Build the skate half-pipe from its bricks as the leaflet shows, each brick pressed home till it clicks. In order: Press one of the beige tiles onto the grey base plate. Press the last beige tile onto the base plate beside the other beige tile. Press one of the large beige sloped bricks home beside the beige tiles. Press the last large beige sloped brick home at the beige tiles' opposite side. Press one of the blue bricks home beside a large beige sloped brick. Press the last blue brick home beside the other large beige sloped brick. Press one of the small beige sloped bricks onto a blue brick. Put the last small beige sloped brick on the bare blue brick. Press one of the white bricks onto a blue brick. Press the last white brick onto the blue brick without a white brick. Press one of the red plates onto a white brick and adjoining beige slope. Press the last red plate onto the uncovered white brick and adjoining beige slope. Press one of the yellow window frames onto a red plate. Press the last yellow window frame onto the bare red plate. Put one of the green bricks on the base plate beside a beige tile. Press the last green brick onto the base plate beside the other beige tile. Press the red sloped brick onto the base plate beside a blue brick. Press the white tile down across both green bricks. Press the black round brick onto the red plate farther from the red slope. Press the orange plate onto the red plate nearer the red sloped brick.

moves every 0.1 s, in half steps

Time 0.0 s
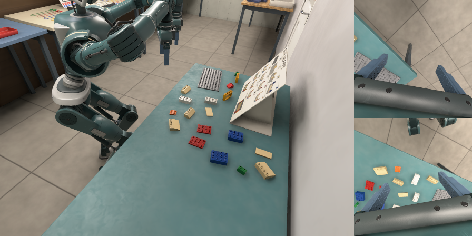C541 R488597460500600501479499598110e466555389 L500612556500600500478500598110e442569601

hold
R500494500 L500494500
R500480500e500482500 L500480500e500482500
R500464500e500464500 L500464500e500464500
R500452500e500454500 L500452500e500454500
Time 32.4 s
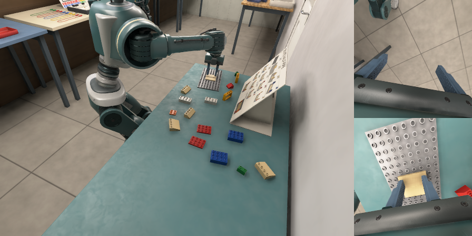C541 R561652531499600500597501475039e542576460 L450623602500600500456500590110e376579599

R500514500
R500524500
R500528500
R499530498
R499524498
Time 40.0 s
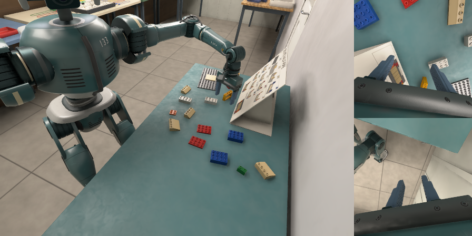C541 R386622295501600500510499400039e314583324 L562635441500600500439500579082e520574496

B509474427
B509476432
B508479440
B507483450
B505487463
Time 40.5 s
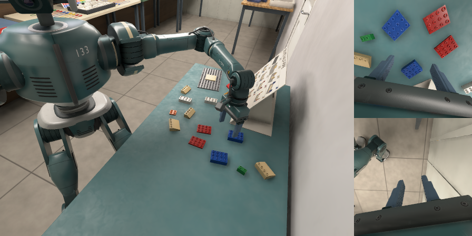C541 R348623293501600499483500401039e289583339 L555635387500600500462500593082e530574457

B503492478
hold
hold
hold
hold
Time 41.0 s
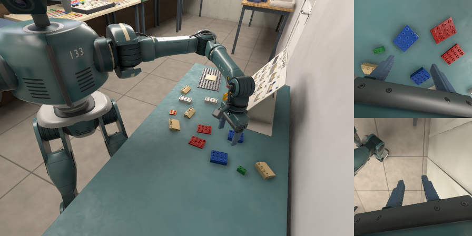C541 R342623294501600499480499402039e285583341 L554635380500600500466500594082e530574451

hold
L527486483
L556476465
L576480448
L587496442500502500500
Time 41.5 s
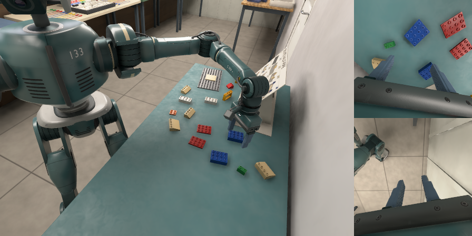C541 R342623294501600499479500402039e285583341 L563632374500600500466500594082e533573442

L593510440
L590522440
L582536446
L574548452
L556558465500502497500
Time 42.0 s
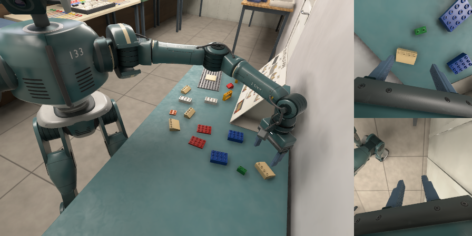C541 R342623294501600499479500402039e285583341 L586639359499600500467500594082e537575415

L534560478
L516542491
L506518498
hold
hold
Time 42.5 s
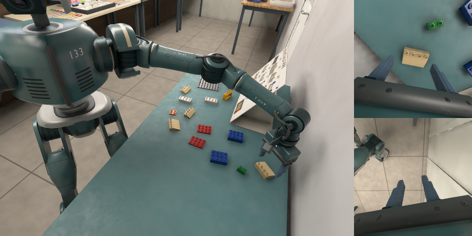C541 R342623294501600499479500402039e285583341 L591647357500600500467500595082e535579405

hold
hold
hold
L501500502
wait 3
L501516504
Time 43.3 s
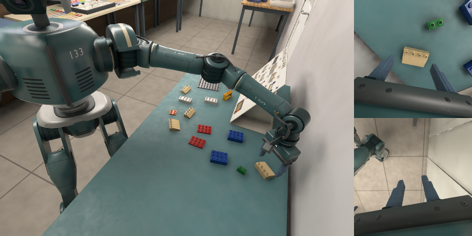C541 R342623294501600499479500402039e285583341 L591647357501600500467500595082e535579406

L501532509502498499500
L503538508
L502532503500500500488
L500526500
L499520498
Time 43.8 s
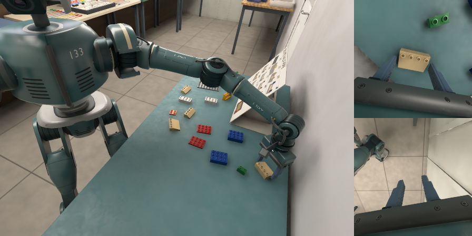C541 R342623294501600499479500402039e285583341 L591655358501600501467500594070e535583404

L499510498
hold
hold
L501500502500500500485
hold
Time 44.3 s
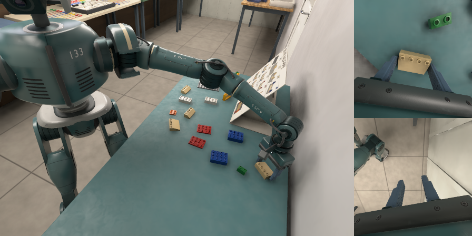C541 R342623294501600499479500402039e285583341 L591656358501600501467500594066e535583404

hold
hold
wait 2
L498484501500490500490
L498466501500480500500
L498462501500470500500
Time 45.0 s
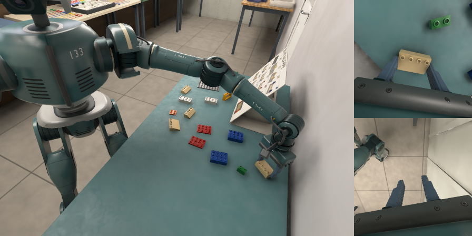C541 R342623294501600499479500402039e285583341 L591653358501600501460500592063e535582406

L498470501500464500500
L495476504500462500500e505478511
L494478505500462500500e503482518
L492478506500460500500e502484520
L490478507500460500500
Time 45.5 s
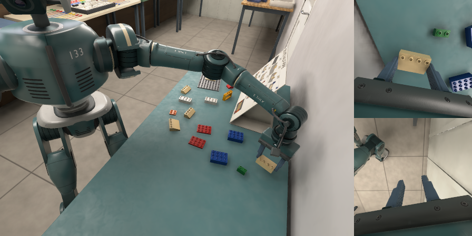C541 R342623294501600499479500402039e285583341 L589646359501600501431500573062e536577410

L490478507500462500500
L490480510500462500500
L487482509500462500500
L485482511498460501500
L485484511498460501500
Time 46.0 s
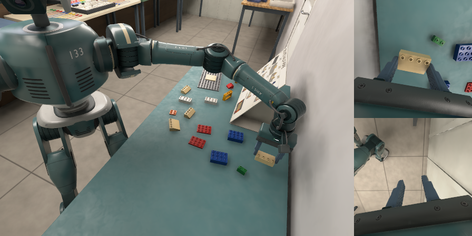C541 R342623294501600499479500402039e285583341 L586641361501600501410501544062e537574416

L485486513500462500500
L484486512500462500500
L482486513500462500500
L482488513500462500500
L482488513500460500500
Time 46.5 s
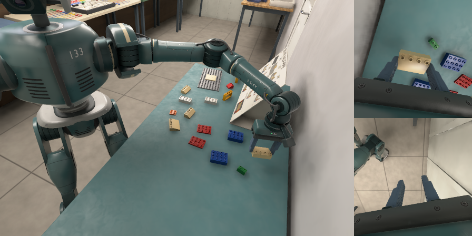C541 R342623294501600499479500402039e285583341 L582638365501600501400501510062e537573424

L482490513500460500500
L483490515500462500500
L482492513498462501500
L482492513498460501500
L481492514500460500500
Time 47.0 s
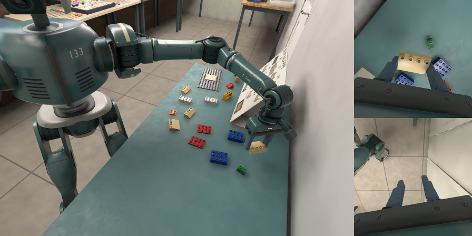C541 R342623294501600499479500402039e285583341 L577635368501600500404501473062e536572430

L482492516500462500500
L481494514500462500500
L481496514500462500500
L481496514500460500500
L482496516500460500500
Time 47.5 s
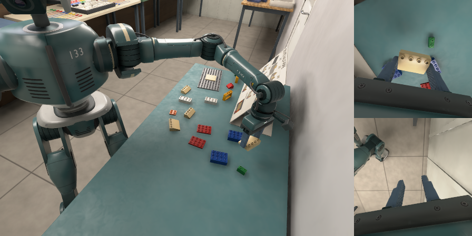C541 R342623294501600499479500402039e285583341 L572633372502600501419502441062e535573437

L481496514500462500500
L481496514498462501500
L481496514498462501500
L480498517501460502500
L479498515501460502500
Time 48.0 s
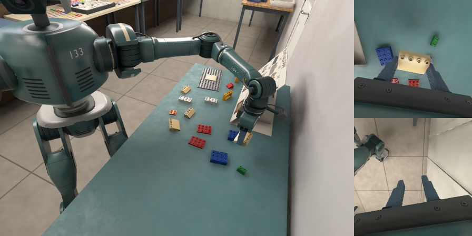C541 R342623294501600499479500402039e285583341 L567632376501600501445501416062e533573442

L481500514500462500500
L481500514500462500500
L482500516500462500500
L481500514500462500500
L481500514500460500500
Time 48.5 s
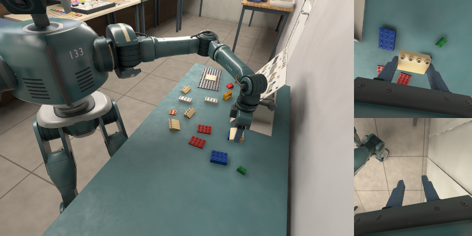C541 R342623294501600499479500402039e285583341 L561632380501600501478501402062e531574448

L481500514500460500500
L482502516500462500500
L481504514500462500500
L481506514498462501500
L481506514498462501500
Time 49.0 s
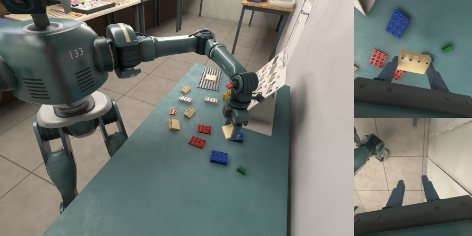C541 R342623294501600499479500402039e285583341 L556633383501600501514501401062e529574453

L481508514500460500500
L484510512500460500500
L487514509500464500500
L493510507500478500500
hold
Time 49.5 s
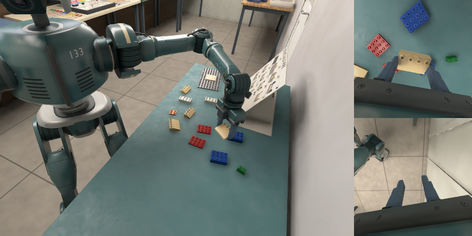C541 R342623294501600499479500402039e285583341 L552636386501600501544500410062e527574456

hold
hold
B500501503
L500500500500500500500 B500502510
B501504520
B502506532
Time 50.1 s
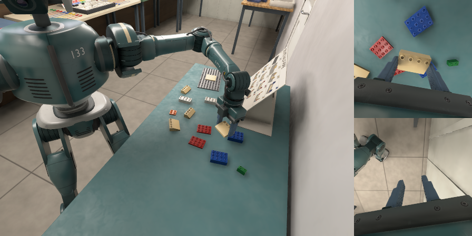C541 R346623293501600499482500402039e287583338 L553636391501600501547500412062e527574460

B502508542
B502509552
L500500500 B502511560
B502513567
B503514572
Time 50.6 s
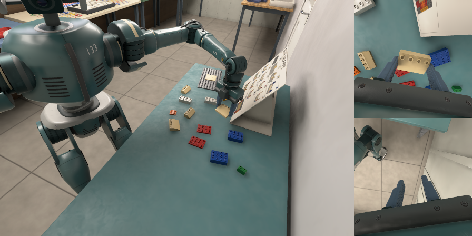C541 R374623285501600500502500400039e308583319 L558636422501600501564500423062e518574485

B503514577
B503515580
B503515581
B503515581
B503515579
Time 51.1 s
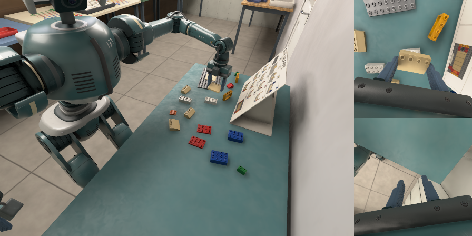C541 R417623285501600500531500405039e344583297 L553636470501600501583500445062e497574518

B502514575
B502513571
B502512565
B503511557
B502509548
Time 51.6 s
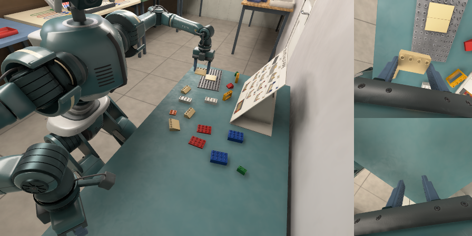C541 R453623295501600500554500416039e379583289 L538636508500600501595500467062e472574540

B502507538
B501505528
B501503517
hold
hold
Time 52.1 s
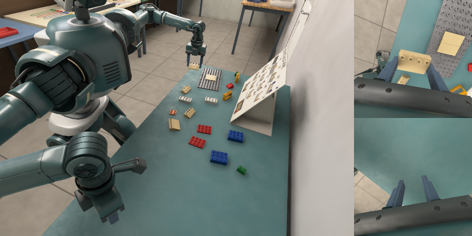C541 R465623301501600500561500421039e392583288 L531636521500600501597500476062e461574547

L504498502 B500500500
L525486517
L550478535
L571484550
L582498559
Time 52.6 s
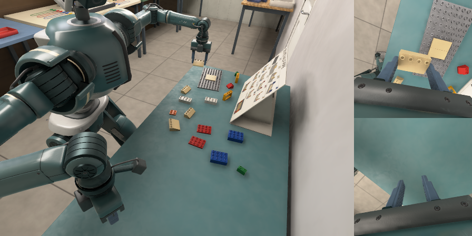C541 R465623301501600500561500421039e392583288 L540633527500600501597501476062e468574545

L585514562
L583530561
L577548555
L567562548
L543568533
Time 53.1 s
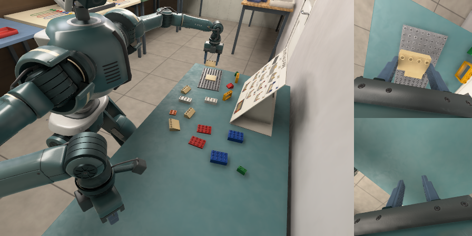C541 R465623301501600500561500421039e392583288 L560642542499600501597501476062e487576536

L523562518502498499500
L507538507
hold
hold
hold
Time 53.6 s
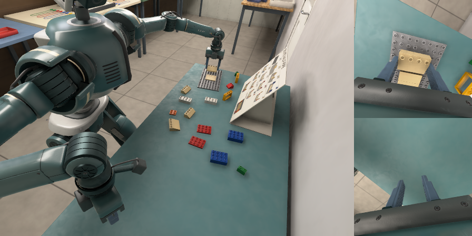C541 R465623301501600500561500421039e392583288 L563650545500600502597501477062e491579534

hold
hold
L500500500
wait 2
L503508483500502500500
L504514472500504500500
L504510478
hold
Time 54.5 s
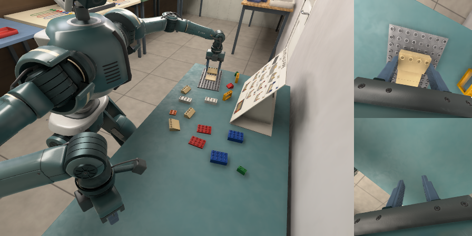C541 R465623301501600500561500421039e392583288 L564652541500600502597501475062e491580533

hold
hold
L499506496
L497512492497500500500
L498512494
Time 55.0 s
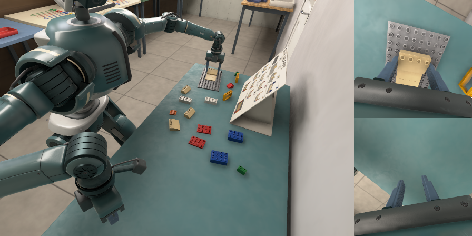C541 R465623301501600500561500421039e392583288 L563653540500600501597500475062e491580533

L499510498
L500518500
L500526500
L500534500
L500540500501500502500
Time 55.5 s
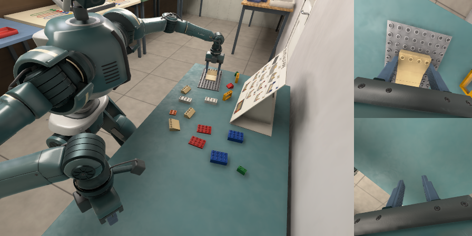C541 R465623300501600500561500421039e392583288 L563655540501600501597499475063e492581533

L500538500
L499534498
L499518498
L499504498
L499500498
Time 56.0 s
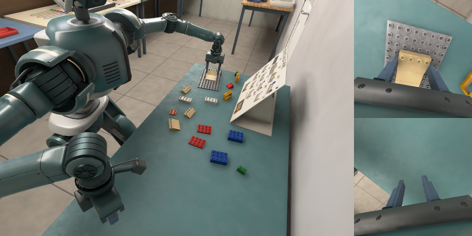C541 R465623301501600500561500421039e392583288 L563655540500600501597500475062e491581533

hold
L500500500
hold
L500500500500500500510
L500500500500500500508
hold
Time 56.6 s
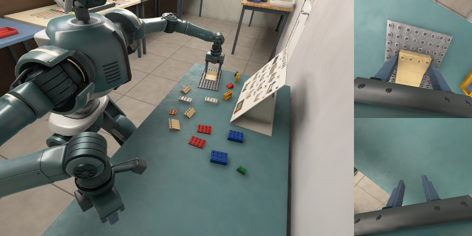C541 R465623301501600500561500421039e392583288 L563655540500600501597500475071e491581533

hold
hold
hold
L500470500e498480504
L498444497500502500511e490472510
L489444481500506500500e482478516
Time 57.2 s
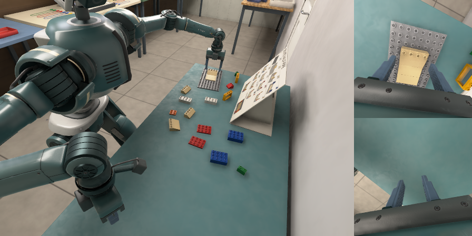C541 R465623301501600500561500421039e392583288 L563647539500600501597500474079e490577534

L479464461500512500500
L469478436500518500500
L457486417498522501500
L453490408498526501500
L451494405498528501500
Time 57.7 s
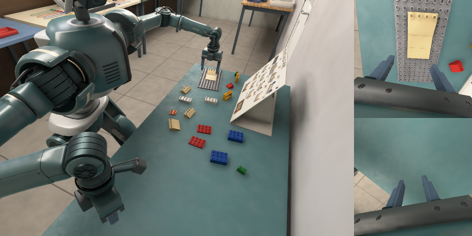C541 R465623301501600500561500421039e392583288 L553643519501600501590500456081e483575539

L451496402498528501500
L448498402498528501500
L448498402500528500500
L448500402500526500500
L451500402498526501500
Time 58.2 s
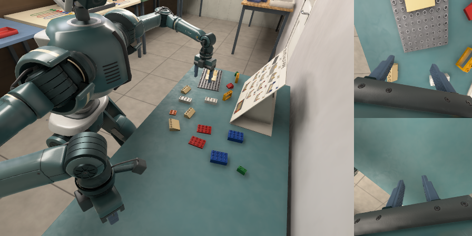C541 R465623301501600500561500421039e392583288 L542642496501600501578500437081e482576539

L451500402500528503500e530496483
L451502402500528503500
L451502402498528501500
L450504403498528501500
L450502403500528500500
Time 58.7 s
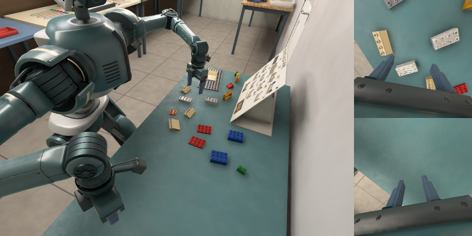C541 R465623301501600500561500421039e392583288 L528642467500600501557500418081e492576533

L451504402500526500500e558504448
L451506402498526501500e559502442
L450506403498528501500e559504435
L450506403498528501500e560506422
L451508402500528500500
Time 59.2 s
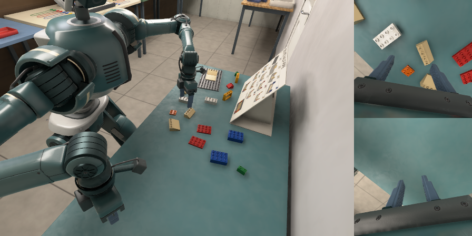C541 R465623301501600500561499421039e392583288 L515644441500600501535500406081e508577516

L451512402500528500500
L450514403498526501500
L453518408498526501500
L462522424500522500500
L473526446500518500500
